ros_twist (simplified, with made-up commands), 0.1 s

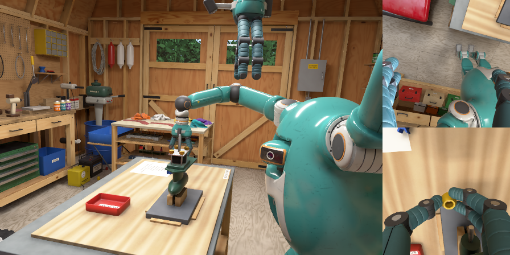R 460 -336 145, 1 1 -100, -98 20 0, 9, tips 0 -13 145, 12 11 145, -12 17 147. L 305 316 505, 0 0 -100, 0 -100 0, 126, tips 0 75 145, 12 -74 147, -12 -74 147. Base. Camera 384 862 485, 3 -98 -17, -100 -4 5

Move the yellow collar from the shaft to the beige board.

right_twist: {linear: {x: 0.004, y: -0.126, z: -0.223}, angular: {x: 0.04, y: -0.04, z: 0.00}}
right_gripper: {position: 0.000}
right_thumb: {thumb_x: 0.000, thumb_y: 0.000, thumb_z: 0.000}
right_index: {index_x: 0.000, index_y: 0.000, index_z: 0.000}
right_middle: {middle_x: 0.000, middle_y: 0.000, middle_z: 0.000}
left_twist: {linear: {x: 0.000, y: 0.000, z: 0.000}, angular: {x: 0.00, y: 0.00, z: 0.00}}
left_gripper: {position: 0.126}
left_thumb: {thumb_x: 0.000, thumb_y: 0.000, thumb_z: 0.000}
left_index: {index_x: 0.000, index_y: 0.000, index_z: 0.000}
left_middle: {middle_x: 0.000, middle_y: 0.000, middle_z: 0.000}
cmd_vel: {linear: {x: 0.000, y: 0.000}, angular: {z: 0.00}}
